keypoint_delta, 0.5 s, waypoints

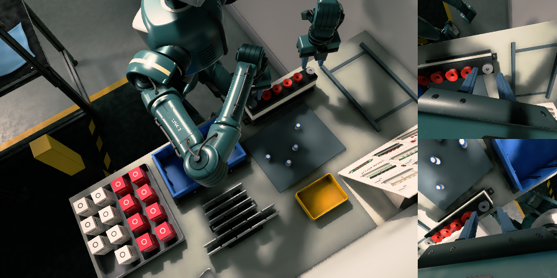R 20 879 486, -1 100 0, -99 -1 -13, 42. L 222 876 593, 0 100 0, 99 0 12, 42. Base. Camera 1028, -12 92 37, 99 13 0

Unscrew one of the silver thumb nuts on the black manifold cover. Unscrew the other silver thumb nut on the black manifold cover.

R508538495501500502501500502 L502541498499499500499499499 B500500500
